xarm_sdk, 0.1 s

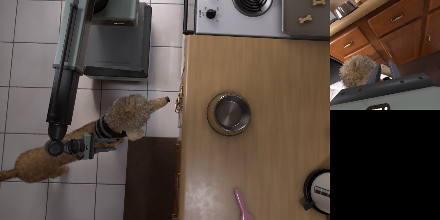R 752 145 787, -6 82 -57, 98 -7 -21, 28. Camera 690 382 1925, -10 0 -100, -5 100 1
arm.set_servo_cartesian([752.4, 145.4, 786.8, -160.1, -52.5, 69.9])
arm.set_gripper_position(216)

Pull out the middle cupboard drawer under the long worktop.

arm.set_servo_cartesian([780.1, 192.0, 780.9, -185.1, -53.1, 99.5])
